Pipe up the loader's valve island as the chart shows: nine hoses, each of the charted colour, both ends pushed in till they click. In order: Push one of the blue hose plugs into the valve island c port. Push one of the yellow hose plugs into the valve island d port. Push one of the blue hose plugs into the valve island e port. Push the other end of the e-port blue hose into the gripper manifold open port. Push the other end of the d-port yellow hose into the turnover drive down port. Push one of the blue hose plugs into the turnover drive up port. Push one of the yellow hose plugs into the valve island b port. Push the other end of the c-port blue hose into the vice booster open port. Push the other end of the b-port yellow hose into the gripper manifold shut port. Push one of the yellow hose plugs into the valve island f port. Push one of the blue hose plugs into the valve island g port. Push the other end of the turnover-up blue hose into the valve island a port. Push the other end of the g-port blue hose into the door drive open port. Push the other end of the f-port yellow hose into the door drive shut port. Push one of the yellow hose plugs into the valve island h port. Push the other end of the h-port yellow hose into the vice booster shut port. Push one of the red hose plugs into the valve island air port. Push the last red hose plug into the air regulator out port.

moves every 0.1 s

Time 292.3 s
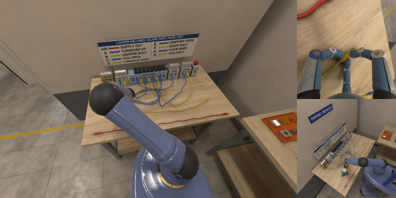C552 R438675349446584491444472578015t500485632i515509632m488508633e471564299 E488552

R500498500499499504500
R500491500498500508500i497498499m502497498
R501482500498500511500t500503499i499499500m503496498
R501479500498500512500t500504498i499499500m504496497
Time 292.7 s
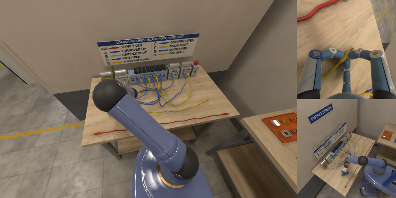C552 R438671349438578489446468578012t500485632i511507630m488508632e474562302 E488552

R501486501499500508500m505495496
Rt500505497i497498499m506494495
Rt500506497m507494495
Ri497498499m507493494
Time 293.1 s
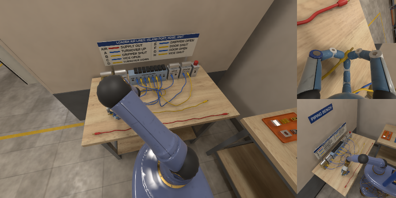C552 R438668349433573488448465578011t500485632i510506630m489508632e476560303 E488552

R501496500499501502500t500507496i497498499m508492493
R505477503495508507500
R511458506491516512500t500508495i497498499m509491492e523477497
R518456510489521514500i496498499m510490491e526477497
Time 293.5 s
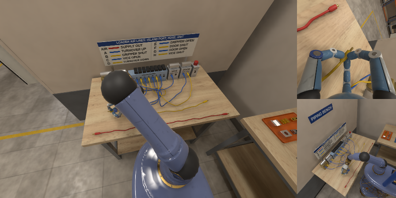C552 R440658350425566492462467586010t500486632i509505630m489508632e482555303 E488552

R522461514489522514500t500509494i496498498m510490490
R527467518489523513500i495498498m511489490
R531472519490523513500t500510493m512489488
R534477521492523514500i495497498m512488488
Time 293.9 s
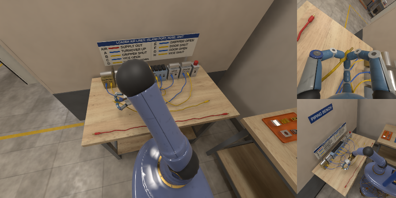C552 R451642358414549511500478598009t500486632i508505629m489508632e494547303 E488552

R537480523493524514500t500511492i495497497m513488487e517494505
R540483524493524513500t500512491m513487486e514496506
R543485526493524513500i494497497m514486485e515497508
R547488529494525512500t500513490i495497498e514500511
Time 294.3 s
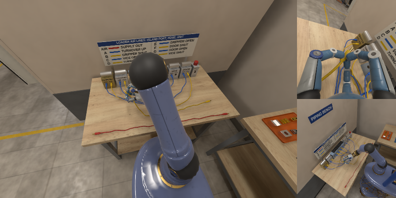C552 R469634370414534539539493592008t500486632i507504628m489508632e501545306 E488552

R548492531495524511500m515485484e512502514
R549495532495522511500t500514489i496498499m516485482e511506517
R549498532495520510500e511509519
R549501532496518509500t500515488i495497499m517484480e511510521
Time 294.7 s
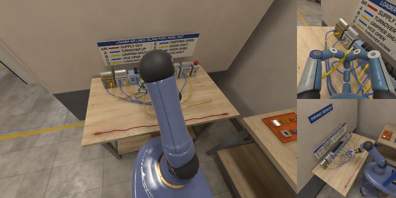C552 R491631384427525563567509574008t500486632i507504628m489508632e506547313 E488552

R548503533496516507500e511513523
R548507535496511504500t500516486m518483478e512516526
R547510536496507502500e514520528
R546515537494504500500i495498500e516523529
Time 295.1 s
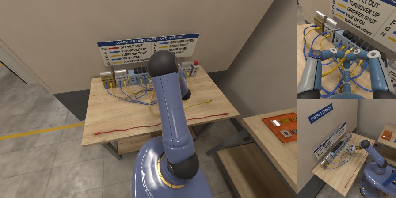C552 R512634400436524573577519561008t500486632i507504628m489508633e512554325 E488552

R544519537493501498500e518526530
R540524537491500498500i496498501e518530530
R536529537490500498500t499515487i497499502m517483479e517533528
R530535536488501497500e516536526
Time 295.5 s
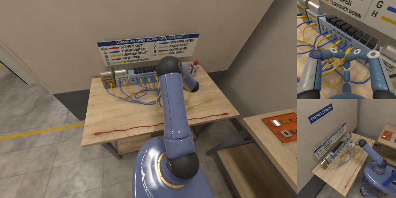C552 R530644416437535569578525558008t500486632i507504628m488508633e520567338 E488552

R523540534487501496500t499515487i499499503e513537523
R513538527489500496500
R505531519491500497500t499515487i500500503m516483479
R500518510495501498500t500515490i488493491m519488484
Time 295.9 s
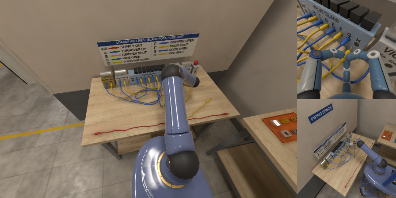C552 R537660428439549562579531553008t500486632i507504629m488508633e526582346 E488552

hold
Rt500514491i490494493m517489486
Rt500511493i497498500m514490489
R500500500t500510494i502501505m511487490
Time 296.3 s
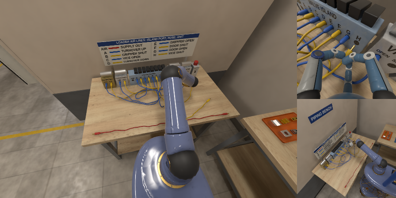C552 R537662428440550562580531552003t500488632i497499621m493511633e525582346 E488552

hold
Rt500510494i503502506m509487491
Rt500509495i505503506m507488492
Rt500507496i506503507m505489494
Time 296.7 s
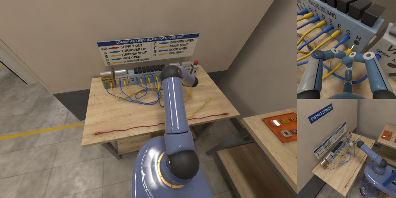C552 R537662428440550562580531552002t500488633i497499622m494511634e525582346 E488552

Rt500506497i507504508m504490495
Rt500505497i507504508m503491496
Rt500505497i507504507m503491496
R501498499500501498500t500505497i507504507m502492496
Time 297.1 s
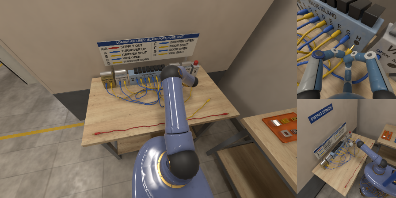C552 R537662428440550562580531552001t500488635i500501625m492510635e525582346 E488552

R508491495501508490500m502493496
R517483490501515481500t500505497i506503506
R526481486499519477500e461468476
R533485486498520477500m504494496e462476477
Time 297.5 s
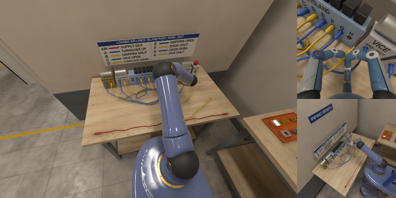C552 R543657426460559570591514539005t500487635i505503629m490510636e514571339 E488552

R540490488496520477500t500505497e469486481
R546494488494521477500e475492486
R550497489492522477500i502501502m504494496e491489489
R553501490491522479500t500504497e511485492
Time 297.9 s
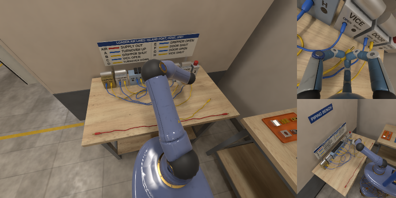C552 R565654420510571570598480507007t500487635i507504631m490509636e506566333 E488552

R556505491492521486500e531485498
R555508491494520492500e543488502
R544509493496517497500m504495497e546490501
R529508496498512499500e558486494
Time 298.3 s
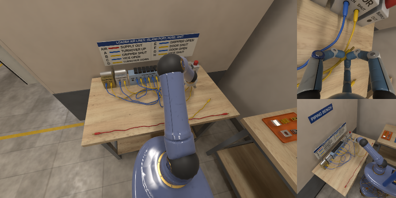C552 R588657416537574556593467482008t500487635i507504631m490509636e522561333 E488552

R522505498499509500500e562486490
R522502498500508501500e546495493
R522505498500508501500
R531513497499512501500
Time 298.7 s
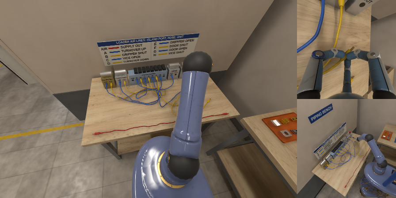C552 R598660415545574550589467469008t500487635i507504631m490509636e542558331 E488552

R545522497498518501500
R547528499498515502500
R538529501499506502500
R523520501
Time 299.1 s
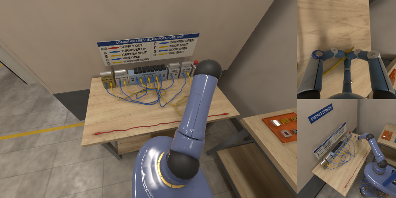C552 R615669414551577539583468454008t500487635i508504631m490509636e556569335 E488552

R509509501
hold
hold
R500500500500500500500
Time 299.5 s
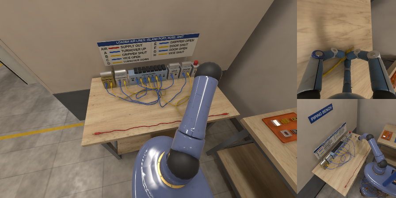C552 R619673414551577539583468454008t500487635i508504632m490509636e558572336 E488552

Rt500502499m502498499
Rt500499500m499500500
Ri501501500m499501500
Rt500498500i502501500m498501500
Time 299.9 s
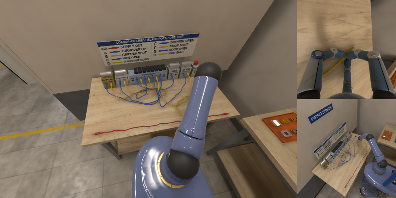C552 R619673414551577539583468454010t500486636i508505632m489510636e558572336 E488552

Rt500497500i503502500m498501500
Rt500495500i504502500m496502500
Rt500493498i508504500m493502498
Rt500496498m495500498
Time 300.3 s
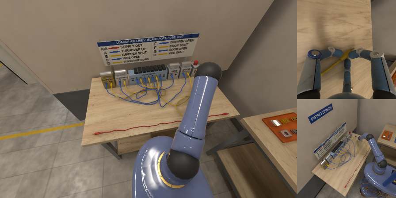C552 R619673414551577539583468454019t500481635i512507632m485512636e558572336 E488552

Rt500499498i505503501m497499498
Rm500499498
R499497500499504501500m500499499
R497494500498510503500m500499499
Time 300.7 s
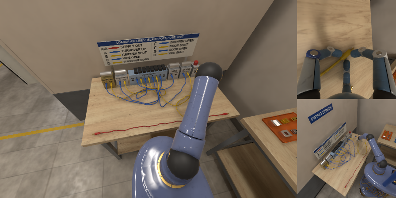C552 R619672414552578536581469451024t500480633i517510632m483510633e558572336 E488552

R496492499498513505500
R495492499497513505500
R496492499497514505500
R496493499497514505500
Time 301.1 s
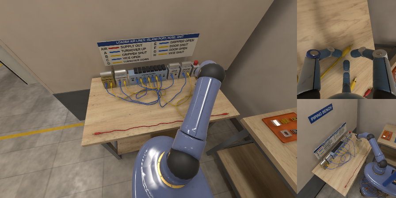C552 R617669413552582524573472437024t500480633i517510632m483510633e561572335 E488552

R497495499498509503500
R498498500499504501500
hold
hold
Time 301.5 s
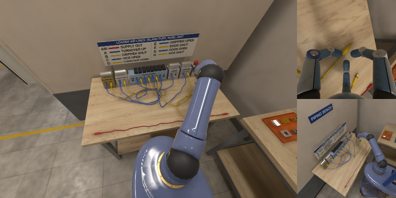C552 R616668413551584518568473432024t500480633i517510632m483510633e561574336 E488552

R507501501500491500500e512498494
R513503503500484500500
R512510502500486500500
R505517501500491500500
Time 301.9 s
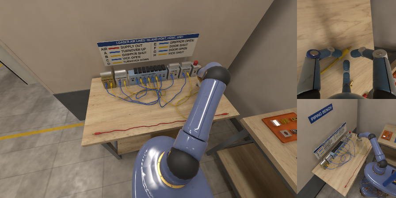C552 R620672414548584526579472445024t500480633i517510632m483510633e566574334 E488552

R502512501
R501504500501498500500
hold
R500499500500500500500
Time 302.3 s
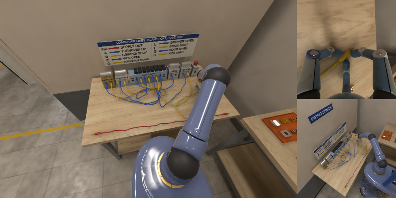C552 R621674414547584528580473447024t500480633i517510632m483510633e567576334 E488552

hold
hold
R500504499
R500507499500501500500t500503499i498499500m502499500
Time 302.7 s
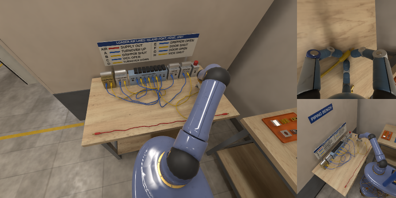C552 R621675414547584528580473447024t500480633i517510632m483510632e567576335 E488552

Rt500505500i496498500m504498500
R500505499
Rt500504500i496497500m503497500
Rt500499500i501500500m503497500
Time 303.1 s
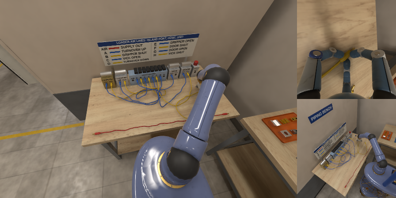C552 R621675414547584528580473446016t500485633i515509633m487509632e567576335 E488552

Rm504497500
Rt500502499i496498498m503497498
Rt500503498i494497497m503497497
R500503500
R500498500502500497500t500503499i496498499
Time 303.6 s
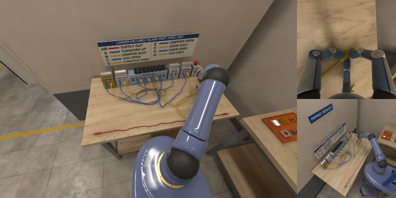C552 R621675414547584528580473446014t500485631i513508631m489508632e567576335 E488552

R500491499504500493500
R499484499505500490500
R499480499506500489500t500504498i499499500m504496497
R500486500504500493500t500505498i498498500m505495496
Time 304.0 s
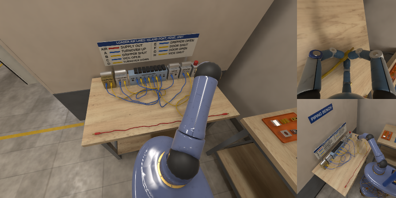C552 R621669414557575534576467444012t500485632i511506631m488508632e555571337 E488552

R500494500t500506497i498498499m506494495
Ri497498499m507494495
Rt500506496i497498498m508493493
Rt500507496i497498498m509492493
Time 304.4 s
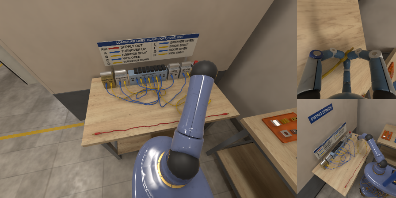C552 R621667414558573535576466444011t500486632i510505630m488508632e553570337 E488552

Ri497498498m509491492
R499497500501500497500t500508495i497498499m510491491e494499501
R496494499503498494500e475498505
R494494497504497493500t500509494i497498499m511489490e445506515
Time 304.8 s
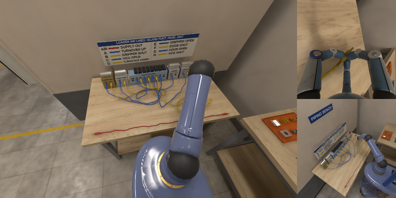C552 R620666414561570537575464444009t500486632i509504629m488508632e549570338 E488552

R493490496505497493500i496498499m512489489
R493484499507496492500t500510493m512488488
R486479500509492490500t500511492i495498498m513488487e412551513
R475475503512487489500m513487486e418560505
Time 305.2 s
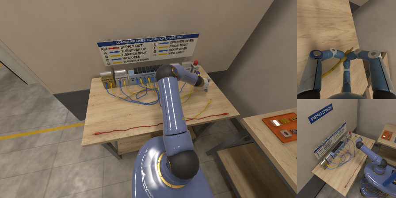C552 R615661413564560548576462447009t500486632i508504629m488508633e515583345 E488552

R466473504514483489500t500512491m514487485e436548496
R457475503514479491500i495498498m515486484e453525489
R451480502512476494500e471499487
R447485502509475498500t500513490i495497499m516485483
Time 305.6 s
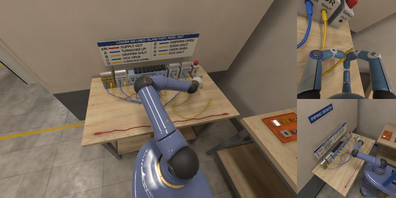C552 R596649415550541576585462464008t500486632i507504629m488508633e494593341 E488552

R446489503505475502500t500514489i495497498m516485481
R445493505501474505500m517484481e497482492
R444497506497473507500t500515488i494497498m518484480e503482494
R446501508493474508500m519484479e507479495
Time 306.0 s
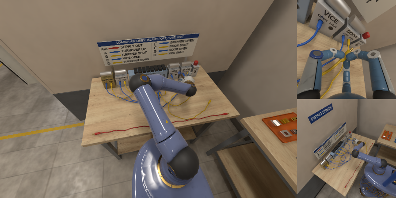C552 R574645417521540589594467492008t500486632i507504629m488507633e491585337 E488552

R448505509489475508500e510480497
R450508511485476507500e512484499
R455512513481478506500t499516487i496497499m518484478e512491502
R460517514479480504500t499516487i496498500e513501507
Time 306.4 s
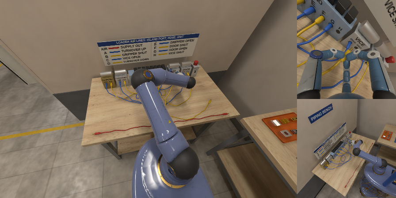C552 R548649422482559579592481535008t500486632i506504628m488507633e494579336 E488552

R469522515481484503500i498498501m517484479e513510511
R478527515488488502500t499515488i498499502
R487523512494493501500t499514488i499499502
R495512506
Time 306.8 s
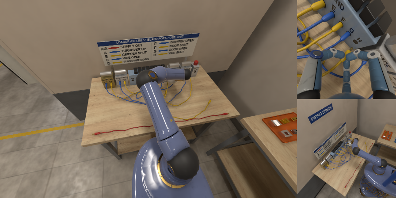C552 R537659428468572562584492553008t500486632i506504629m488507633e499584340 E488552

R499502501500499500500t499515488i500500503
R500500500t499512490i502501504m514485483
Rt499510491i503501504m512486485
Rt499511491m513486485
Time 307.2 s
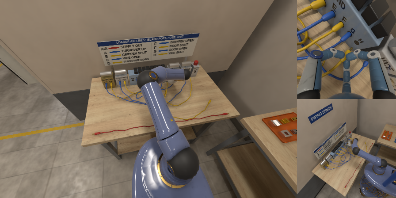C552 R537660428467572561584492554008t500486632i507504629m488507633e499585341 E488552

Rt499512491i502501503m514486484
hold
hold
R498500509
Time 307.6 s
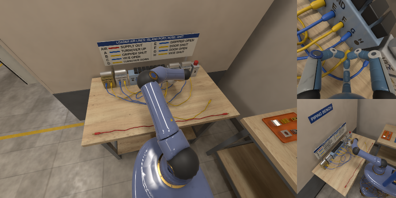C552 R537660428467572561584492554010t500486632i509505631m488507633e499585341 E488552

R496500517
R498500512t499512491i499499501m514485483
Rt499513489i498499500m516485481
R499499500t499513490m515485482
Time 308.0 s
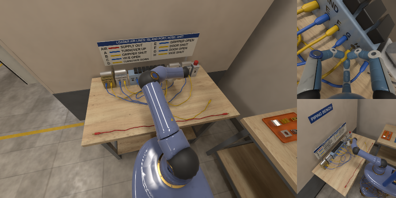C552 R536660433467572561584492554010t500486632i509505631m488508633e501586342 E488552

Rt499512490i499500500m514485483
R500500500
hold
hold
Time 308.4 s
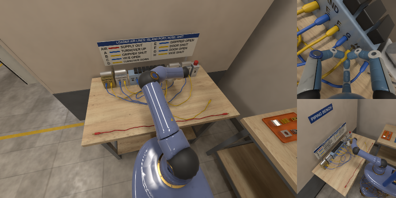C552 R536660433467572561584492554010t500486632i509505631m488508633e501586342 E488552

R500500501
R500499503
R500499504
R499501504
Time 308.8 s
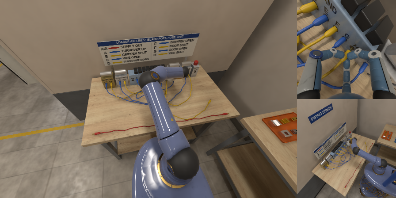C552 R536660434467572561584492554010t500486632i509505631m488507633e501587342 E488552

R499502503
R498502504t499515489i497499501m517484480
Rt499517487i495498499m519483477
R499501503t499518485i493497498m521483474
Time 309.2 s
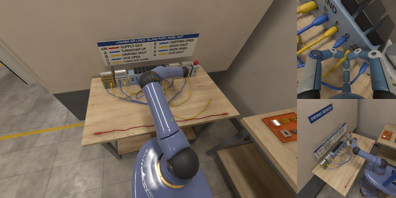C552 R535660435467572561584492554010t500485632i509505630m488507632e501587343 E488552

Rt499518486m521483475
Rt499517486m520483476
R499500501t499517486i494497499e498503501
R500499498
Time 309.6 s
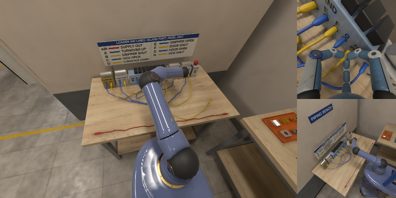C552 R535661434467572561584492554010t500485632i509505631m488507632e501588343 E488552

R501499496
R501499495t499514489i498499501m516484481
Rt499512491i499500501m514486484
R500500499t499512491
Rt499513490m515486483
